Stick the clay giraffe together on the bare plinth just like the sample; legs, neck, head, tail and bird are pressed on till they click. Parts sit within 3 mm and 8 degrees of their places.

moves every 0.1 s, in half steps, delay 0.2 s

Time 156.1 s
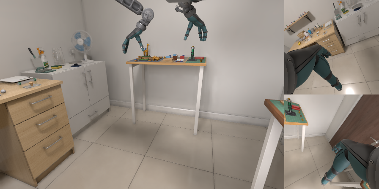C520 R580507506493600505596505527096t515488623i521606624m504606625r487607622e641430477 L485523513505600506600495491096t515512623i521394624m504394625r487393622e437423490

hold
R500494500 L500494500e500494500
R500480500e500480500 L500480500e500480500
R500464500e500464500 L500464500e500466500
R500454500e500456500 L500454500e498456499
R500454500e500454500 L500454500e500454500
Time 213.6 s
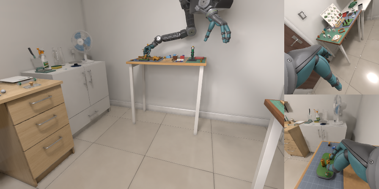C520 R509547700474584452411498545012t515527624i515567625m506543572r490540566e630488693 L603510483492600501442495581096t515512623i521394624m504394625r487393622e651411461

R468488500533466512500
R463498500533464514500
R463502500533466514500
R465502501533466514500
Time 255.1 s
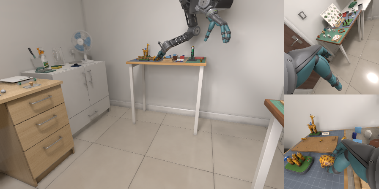C520 R538556686438574527542501591021t515521624i515569625m506544569r490540561e634491683 L603510483492600500442495581096t515512623i521394624m504394625r487393622e651411461

R495464501m500500497r500501497e502494513
R473448510498500496500e489500512
R450438515494500490500m500500497r500501498e472510509
R431438520492500486500e452516507
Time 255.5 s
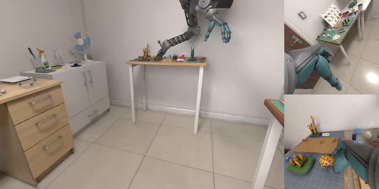C520 R537553686438574527542501591021t514521624i515569625m506544566r490541558e634490685 L603510483492600501442495581096t515512623i521394624m504394625r487393622e651411461

R425442522491500483500e436520507
R422448524492498482500m500501499r500502499e423520506
R419456525492498482500e415518504
R416472526492498482500e407514502
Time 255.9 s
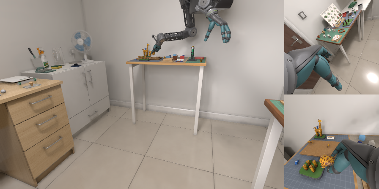C520 R525540690446581523542502591021t514521624i515569625m506544563r490542556e624493686 L603510483492600500442495581096t515512623i521394624m504394625r487393622e651411461

R420490523492498482500e410510500
R444510517495500488500e437506497
R474524508499500495500
R495522501
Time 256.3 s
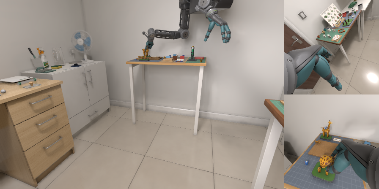C520 R507534695458589518540501591021t514521624i515569625m506545563r490544555e605496687 L602510483492600500442495581096t515512623i521394624m504394625r487393622e651411461

R498510499
R497502501
hold
hold
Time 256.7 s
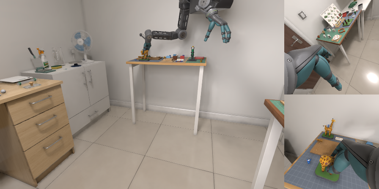C520 R504538696460590517540500591021t514521624i515569625m506545563r490544555e601497686 L603510483492600500442495581096t515512623i521394624m504394625r487393622e651411461

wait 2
R502502501499498502500
R501504503498496503500
R502504504499496506500
R502504504501498507500
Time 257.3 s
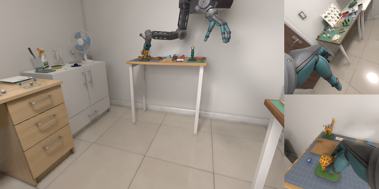C520 R504538696459590517540501592021t514521624i515569625m506545563r490544555e602496686 L602510483492600500442495581096t515512623i521394624m504394625r487393622e651411461

R502506504499498506500
R502506504500496504500
R501506503500496504500
R502506501500498504500
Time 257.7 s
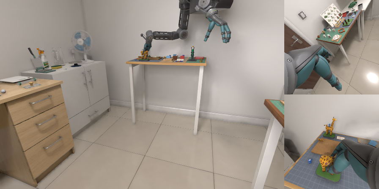C520 R504540696455588515538504593021t514521624i515569625m506545563r490544555e604496687 L603510483492600500442495581096t515512623i521394624m504394625r487393622e651411461

R500508500
R500510500t503512498
R500510500
R502510501
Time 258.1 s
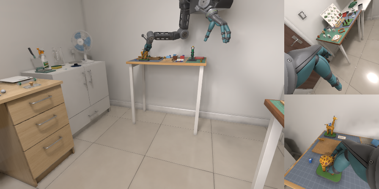C520 R504541697452587514536505593021t515521624i515569625m506545563r490544555e606496687 L603510483492600500442495581096t515512623i521394624m504394625r487393622e651411461

R500506500t500508498i501491498
hold
Rt499506499i501493499
hold
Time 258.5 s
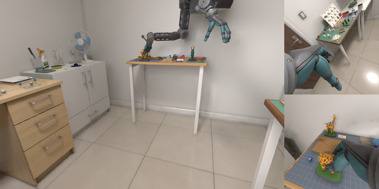C520 R504543697453587514536505593011t517528623i515564624m506545562r490544555e606496687 L603510483492600500442495581096t515512623i521394624m504394625r487393622e651411461

Rt500507499i501492499
hold
hold
R500498500502500501500
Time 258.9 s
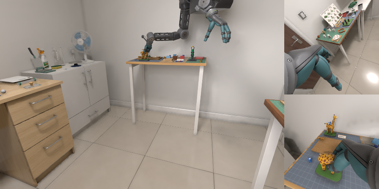C520 R504543697453587514536504593011t516528624i515564625m506545562r490544555e606496687 L603510483492600500442495581096t515512623i521394624m504394625r487393622e651411461

hold
R500500500
hold
R500500500502500501500
hold
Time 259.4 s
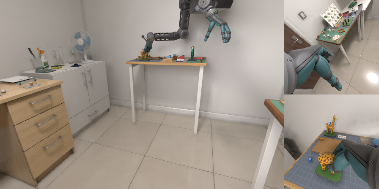C520 R504543697452587515536504593011t516528624i515564625m506545562r490544555e606496687 L603510483492600500442495581096t515512623i521394624m504394625r487393622e651411461

hold
R500500500t500508498i502491497
hold
R500500500502500501500
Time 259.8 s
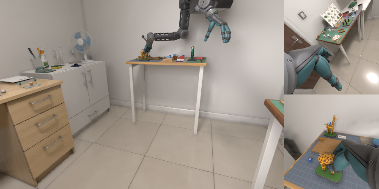C520 R504543697452586516536503593011t516528624i515564625m506545562r490544555e606496687 L603510483492600500442495581096t515512623i521394624m504394625r487393622e651411461

hold
hold
hold
R500500500502500501500
hold
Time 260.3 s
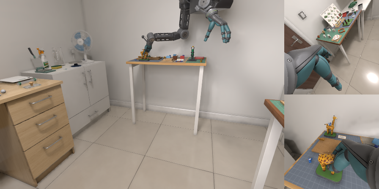C520 R504543697452586516536503593011t516528624i516563625m506545562r490544555e606496687 L603510483492600500442495581096t515512623i521394624m504394625r487393622e651411461

hold
R500500500501502503500
hold
Ri500493498
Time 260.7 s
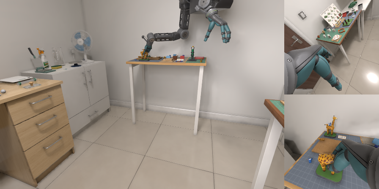C520 R504543697451586517536502593011t516528624i516563625m506545562r490544555e607496687 L603510483492600500442495581096t515512623i521394624m504394625r487393622e651411461

hold
hold
R500500500502500501500
hold
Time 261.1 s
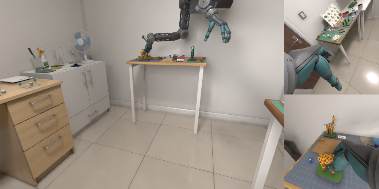C520 R504543697450585518537502593011t516528624i515563625m506545562r490544555e607496686 L603510483492600500442495581096t515512623i521394624m504394625r487393622e651411461

hold
hold
R500500500502500501500
hold
hold
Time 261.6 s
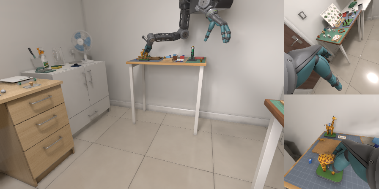C520 R504543697450585518537502593011t516528624i515563625m506545562r490544555e607496686 L603510483492600500442495581096t515512623i521394624m504394625r487393622e651411461

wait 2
R501498498502500501500
hold
R500500500
hold
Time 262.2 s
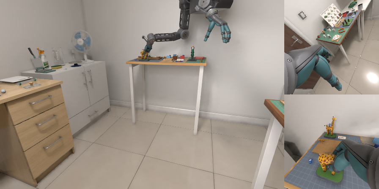C520 R504543697449584519537501593011t516528624i515563625m506545562r490544555e607496686 L603510483492600500442495581096t515512623i521394624m504394625r487393622e651411461

R500498500502500501500
R500498500
R500500500
hold
R500500500502500501500
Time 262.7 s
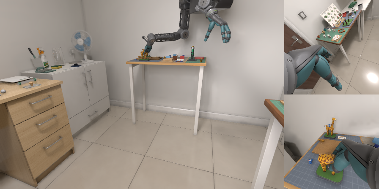C520 R504543697449584520537500593011t516528624i515563625m506545562r490544555e607496686 L603510483492600500442495581096t515512623i521394624m504394625r487393622e651411461

hold
hold
R500498500
R500498500502502501500
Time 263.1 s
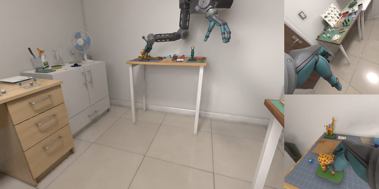C520 R504544697449583521537500593011t516528624i515563625m506545562r490544555e607496686 L603510483492600500442495581096t515512623i521394624m504394625r487393622e651411461

hold
hold
hold
hold
